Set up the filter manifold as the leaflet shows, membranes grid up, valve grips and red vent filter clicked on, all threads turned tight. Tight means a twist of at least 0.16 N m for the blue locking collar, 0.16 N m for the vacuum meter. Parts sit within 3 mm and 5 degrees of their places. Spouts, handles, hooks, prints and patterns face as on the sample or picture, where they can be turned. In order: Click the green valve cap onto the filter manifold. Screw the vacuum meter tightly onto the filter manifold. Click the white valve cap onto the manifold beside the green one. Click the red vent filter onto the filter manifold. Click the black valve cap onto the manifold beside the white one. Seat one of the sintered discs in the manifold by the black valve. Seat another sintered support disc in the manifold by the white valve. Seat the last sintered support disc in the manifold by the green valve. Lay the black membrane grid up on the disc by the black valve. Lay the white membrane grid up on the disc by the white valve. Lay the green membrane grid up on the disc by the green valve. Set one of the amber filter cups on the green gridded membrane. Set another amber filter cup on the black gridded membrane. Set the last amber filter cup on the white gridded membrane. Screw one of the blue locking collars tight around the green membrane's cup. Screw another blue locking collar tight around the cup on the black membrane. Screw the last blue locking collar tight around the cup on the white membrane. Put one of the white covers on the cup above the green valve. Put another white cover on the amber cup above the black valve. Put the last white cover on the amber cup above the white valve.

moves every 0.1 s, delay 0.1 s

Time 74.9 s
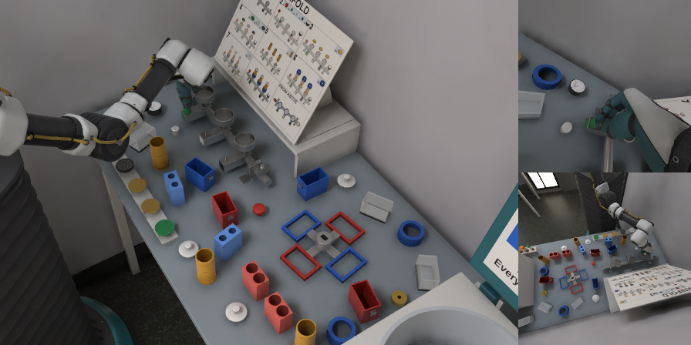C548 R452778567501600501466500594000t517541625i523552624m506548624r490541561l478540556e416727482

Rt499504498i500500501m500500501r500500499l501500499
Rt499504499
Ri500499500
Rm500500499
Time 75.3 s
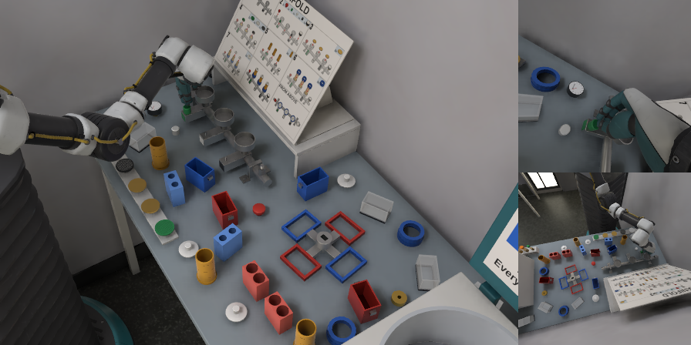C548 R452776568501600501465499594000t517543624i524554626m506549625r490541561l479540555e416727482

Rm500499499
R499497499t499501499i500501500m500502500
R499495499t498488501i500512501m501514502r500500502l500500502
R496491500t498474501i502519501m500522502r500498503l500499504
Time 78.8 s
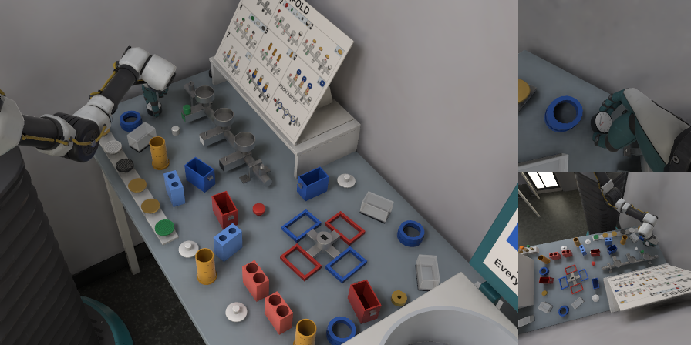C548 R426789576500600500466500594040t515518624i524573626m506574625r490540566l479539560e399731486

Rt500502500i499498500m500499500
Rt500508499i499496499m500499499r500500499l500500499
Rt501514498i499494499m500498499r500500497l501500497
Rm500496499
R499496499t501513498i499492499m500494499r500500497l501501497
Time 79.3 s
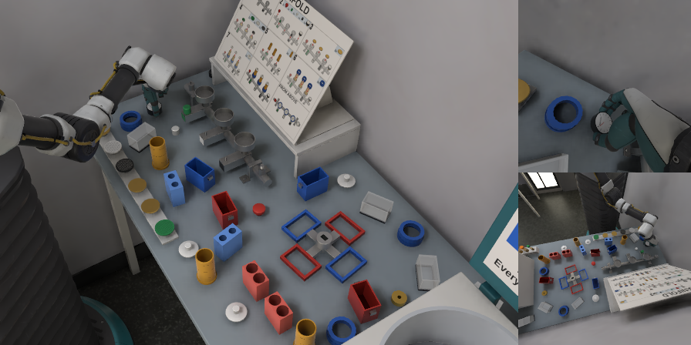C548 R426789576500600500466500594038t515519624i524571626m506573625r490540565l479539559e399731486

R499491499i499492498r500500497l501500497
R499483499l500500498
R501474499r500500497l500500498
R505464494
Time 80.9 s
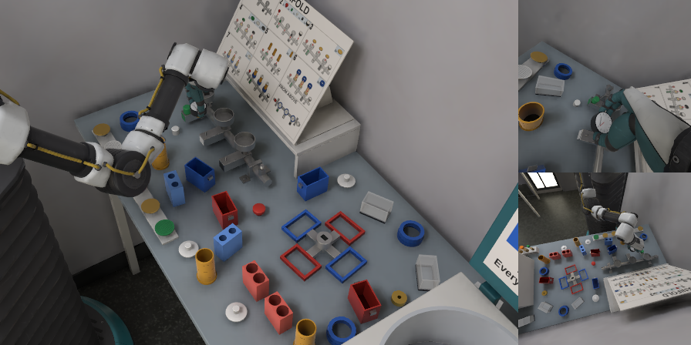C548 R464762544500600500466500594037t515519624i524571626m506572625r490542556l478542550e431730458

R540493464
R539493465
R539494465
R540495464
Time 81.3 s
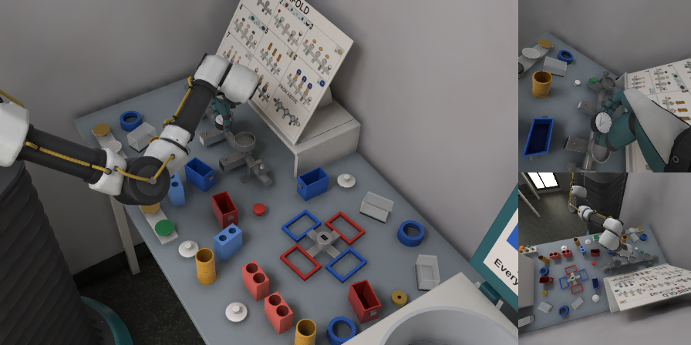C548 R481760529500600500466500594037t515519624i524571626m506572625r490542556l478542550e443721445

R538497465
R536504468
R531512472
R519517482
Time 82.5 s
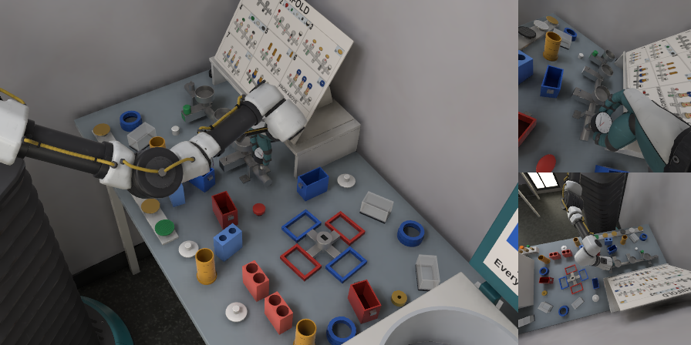C548 R504769510500600500466500594037t515519624i524571626m506572625r490542556l478542550e450712443

hold
hold
R497497499
hold
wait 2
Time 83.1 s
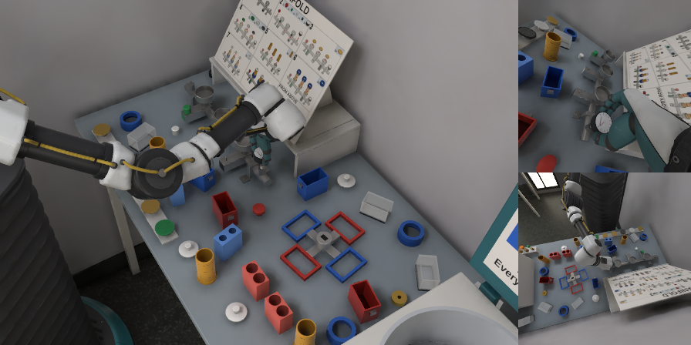C548 R504768509500600500466500594037t515519624i524571626m506572625r490542556l478542550e450712442

R498499499
R498501500500501500500
R498502500
R498502500
R498502500
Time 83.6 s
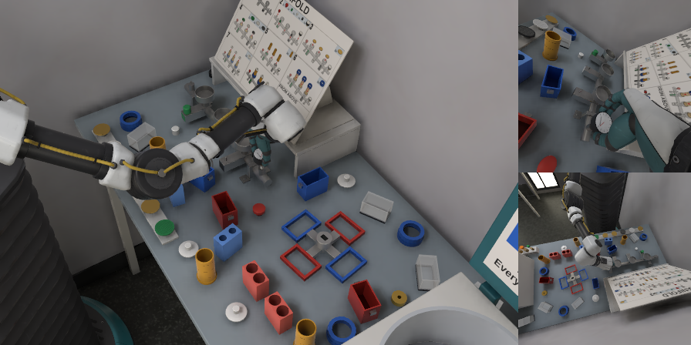C548 R503770510500600500466500594037t515519624i524571626m506572625r490542556l478542550e449713442

R498503500
R498503499
R498503499
R498503499
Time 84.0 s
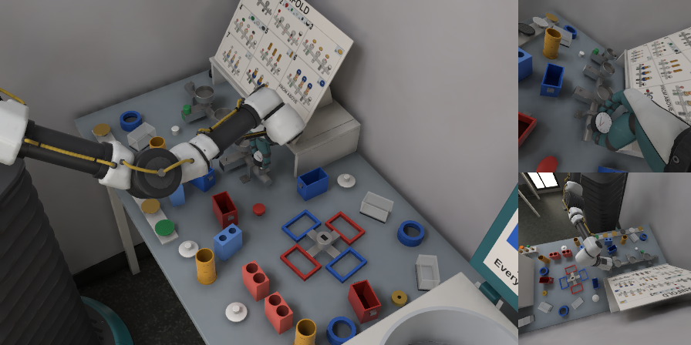C548 R503772510500600500466500594037t515519624i524571626m506572625r490542556l478542550e449713443

R498503500
R498502500
R498500499i500494499m500494498r500501499
hold
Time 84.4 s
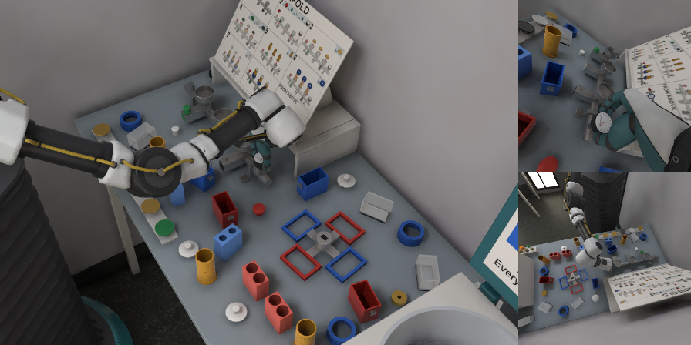C548 R504773510500600500467500594037t515519624i524571625m506572625r490542556l478542550e449714444

hold
R498499499500506500500t502518496i499491498m500492497r499500500l500500501
R498499499499513500500t502520495i499490498
R498499499499523500500m500491497
R498499499500532500500t503520496
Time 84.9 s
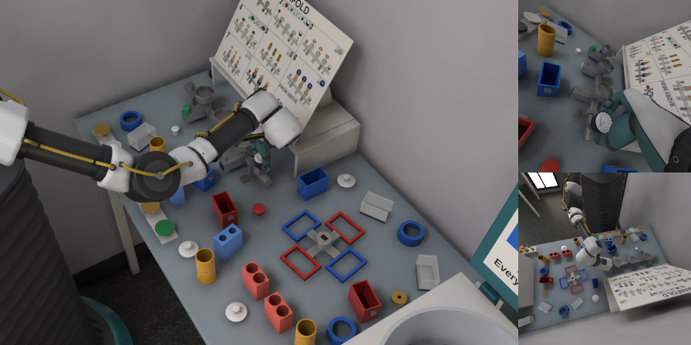C548 R504773510500600500475500597037t514520624i524571626m506572625r490543556l478542551e448715441

R498499498500537499500l501500500
R498499498500538499500
R498499499500538500500
R498499499501539500500
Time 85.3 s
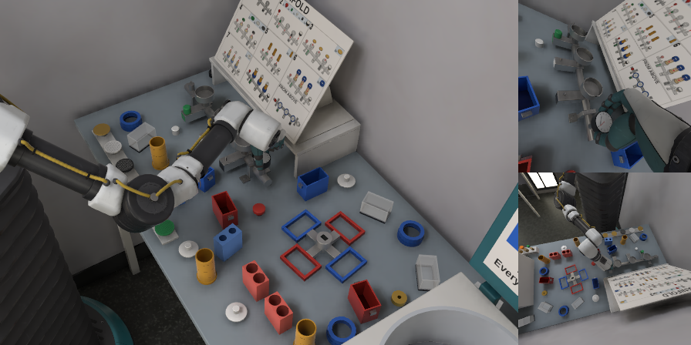C548 R504773510500600499522501597036t514521624i525571626m506573625r489543556l478542551e446718427

R498499499500541500500
R497499499500543499500
R498499499499546499500
R498499499499552500500t504518496i498488497m499489497
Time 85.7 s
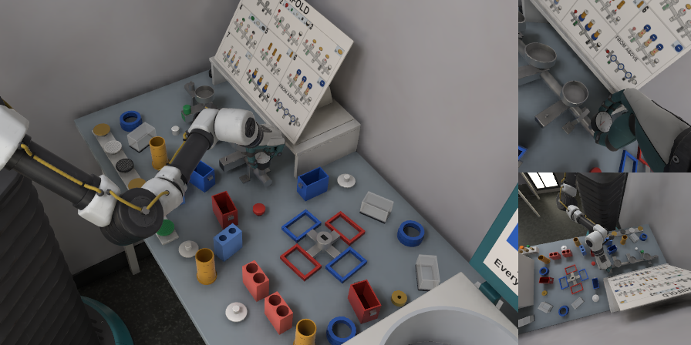C548 R504773510500600500572500570036t515521624i525572626m506573625r489543556l478542551e439726426

R498499499499556500500
R498499499499559500500
R497499499499560500500
R497499499499559499500
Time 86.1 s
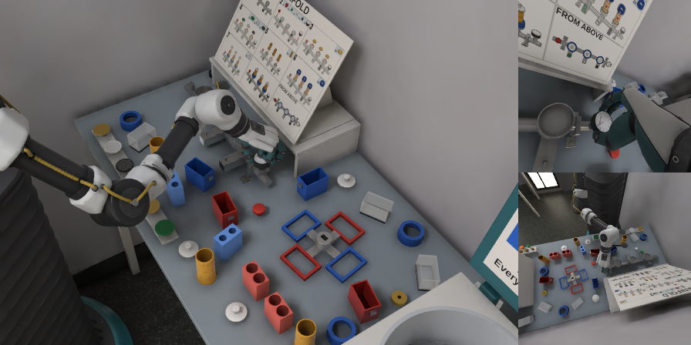C548 R504773510499600500600501500036t517521624i525572626m506573625r489543556l478542551e429734445

R497499499499555499500t500518495
R497498499499546500500
R497498499499538500500
R497498499499534500500
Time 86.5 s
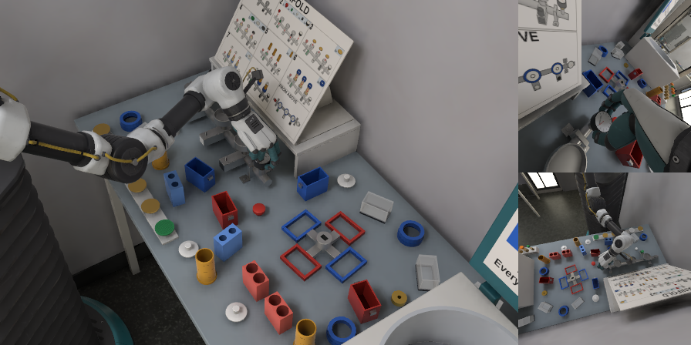C548 R504774510500600500572500431036t517521624i525572626m506572625r489543556l478542551e427727470

R497498499500525500500
R496498499500512500500
hold
Rt499518496m500491497
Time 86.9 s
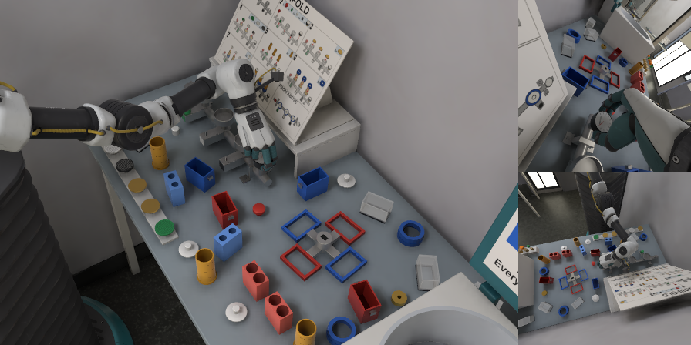C548 R504774510501600500545500411036t517520624i525572625m506572625r489543556l478542551e429717481

R498497499500500500500
hold
hold
hold
hold
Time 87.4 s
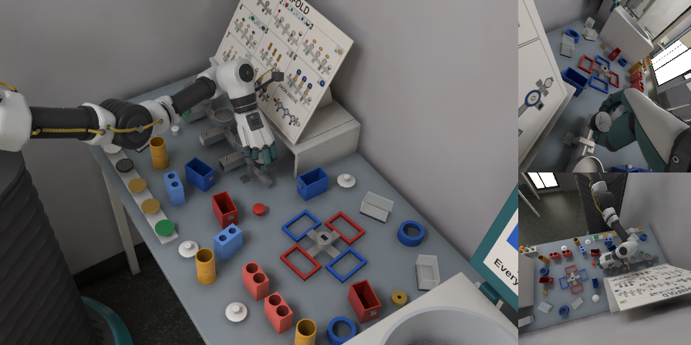C548 R504774510501600500544500410036t517520624i525572625m506572625r489543556l478542551e429716481

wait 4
R497498499500497500500t499511498i499493499m500495499
R497498499500492501500t500502500i500499500m500499500
R497498499500480501500t500498500i500502500m500502500
R497499499500468500500t500496500i500504500m500504500
R497499499501460500500t499495500i500504500m500504500
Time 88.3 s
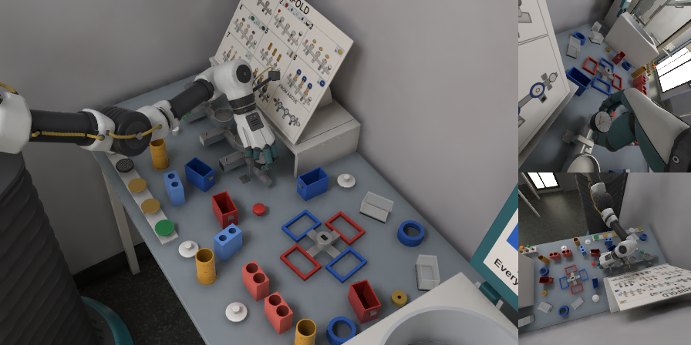C548 R504774510500600500556500417039t517519624i525574626m506574625r489543556l478542551e428721477

R499498499501453500500t500497500
R500498499500448500500
R499498499500445500500i500502500r500500501l500500501
R499498499500444500500t499500500i499501500r500498504l501498503
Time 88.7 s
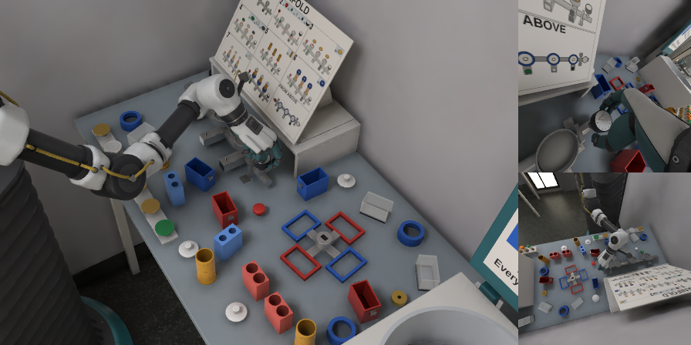C548 R503774509500600500595500468047t517515624i525577626m506577625r489543556l478542551e427733456

R499497500501444500500t498500500m500501500r500499503l501497504
R499497500501446500500r500498506l500499503
R499498500501450500500r500500504l500500502
R499498500501453501500r500500504l500500502
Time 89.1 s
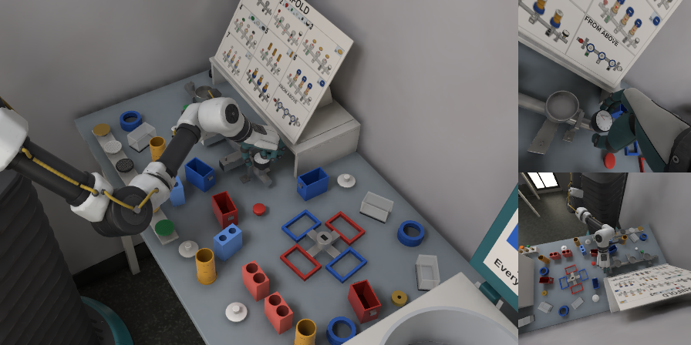C548 R503774509500600499589500546048t516515624i524578626m506578625r490541560l478540555e434731432

R500498500501457501500r500500502
R500497500501461500500r500500502l501500502
R500498499500463500500
R500497500500463501500r500500502l501500502
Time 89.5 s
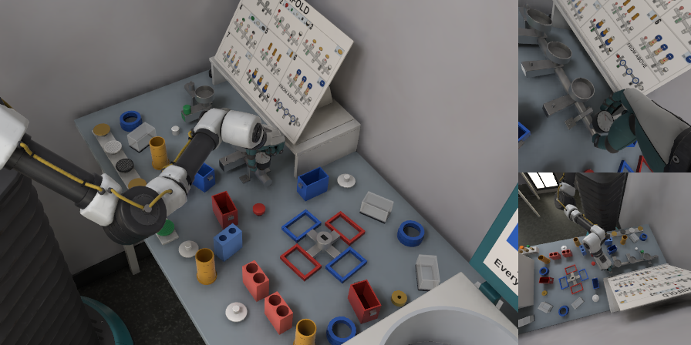C548 R503774509500600500545500590048t515515624i524578626m506578625r490541564l478540557e443721425

R500498500500464501500
R500497500501464500500r500499501
R499497500501469500500l500499501
R499497500500475500500
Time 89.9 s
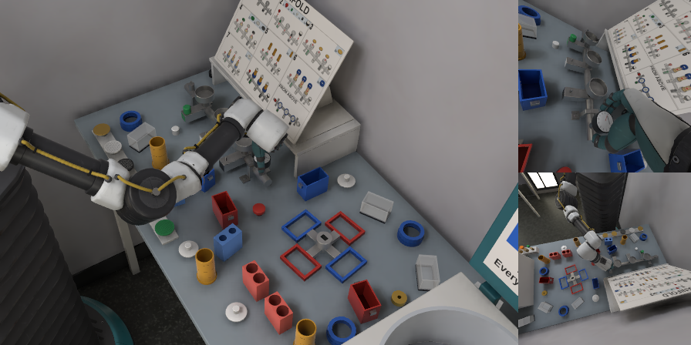C548 R504774509500600499494501600048t515515624i524578626m506578625r490541566l479540559e447716433

R498498499500485500500
hold
hold
R499498499500501500500t500504500i500495499m500497500
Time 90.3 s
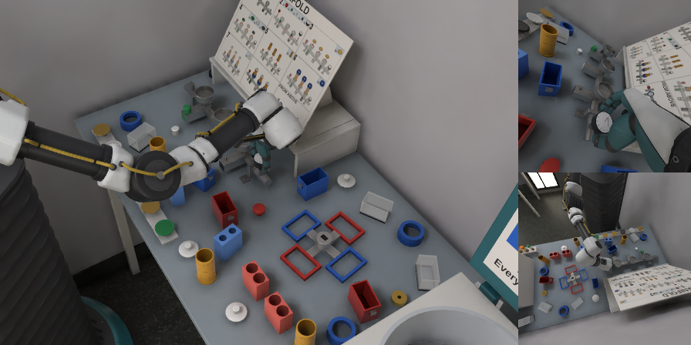C548 R504774509500600500470500595048t515515624i524578626m506578625r490540566l478539559e448714442

R498498499500503500500t500505500i500494499m500495500
R498498500500507500500i500494500
R499498499500512499500t500504500i500496500m500495500
R499498498499522499500t500499500i500496500m500501500
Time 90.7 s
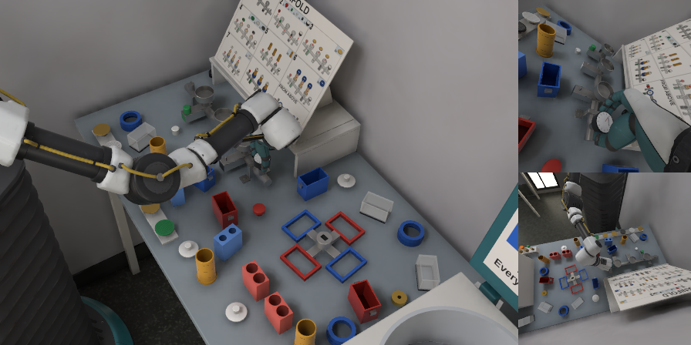C548 R503774509500600500475500597040t515519624i524573625m506575625r490540566l478539559e448715440

R499498498499531500500t500506499i499498499m500497499r500500499
R499498499500536500500t501513498i499494499m500494498r500500497l501501498
R500498499500538499500t501518496i498492498m500490497
R499498499500538499500i498490498r500500497l501501497
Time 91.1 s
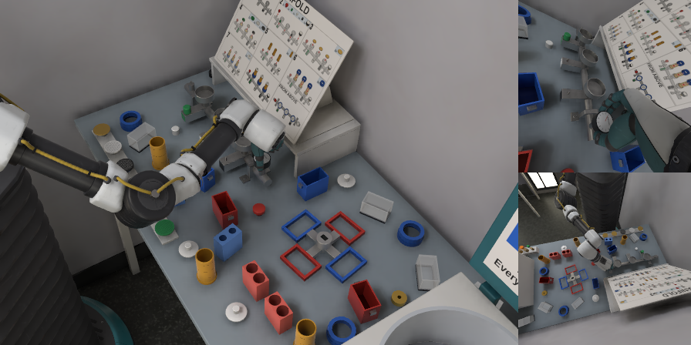C548 R503774509500600499514501599038t515521624i524573625m506575625r490540565l478539559e446717428

R499498499500538499500t501516497i498489498m500488497r500500497
R500498499500541499500l501500498
R500498499500544499500r500500497l500500498
R500498498500548500500t500516496l500500498
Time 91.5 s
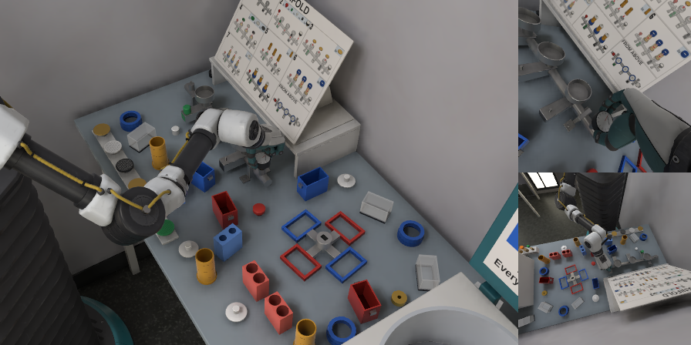C548 R503774510500600500564500577036t516522624i524573625m506575625r490540562l479540556e440724425

R499498498499553500500
R499498498499557500500t499516496r500501497l500501498
R499498498499559499500
R499498497498559499500
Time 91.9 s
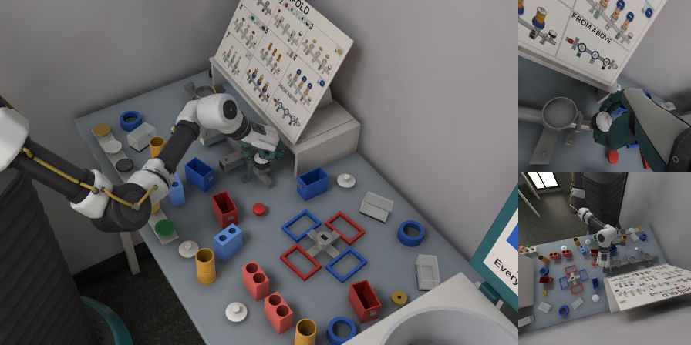C548 R504774510499600501599501515036t517522624i524572625m506574625r490540559l478540553e431734441

R498498497498557500500t498517496m500490497r500501498l500501498
R497498497499554500500
R497497497499545500500
R497497497499537501500i499491498r500502499
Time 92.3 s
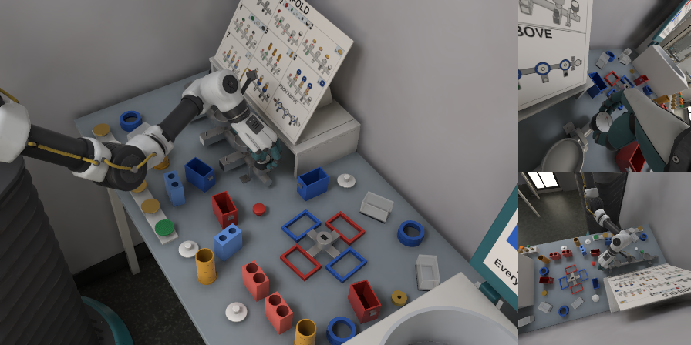C548 R504774510501600501578500438036t516521624i524572625m507573625r490542556l478541551e427729466

R496497497499532501500
R496497497499521501500
R496497497499509501500
hold
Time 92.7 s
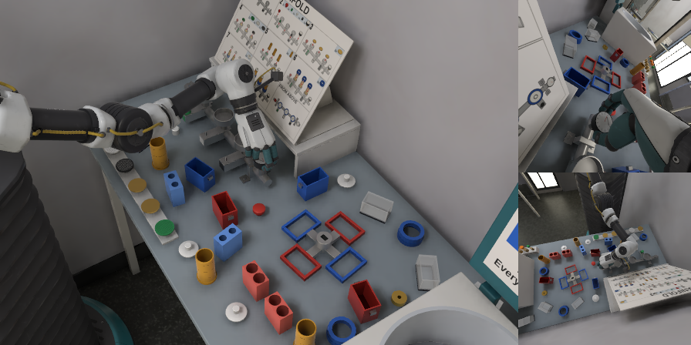C548 R504774510501600501545500411036t516521624i525571625m507573625r490543555l478542551e429717480

hold
R498497498500500500500
hold
hold
hold
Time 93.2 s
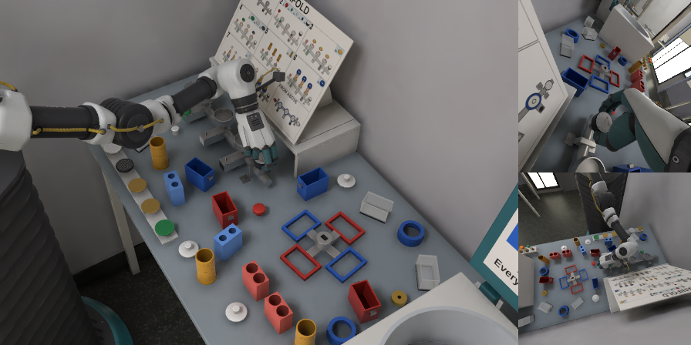C548 R504774510501600501543500410036t515521624i525571625m507573625r490543555l478542551e430716481

R498498499500500500500
hold
hold
hold
hold
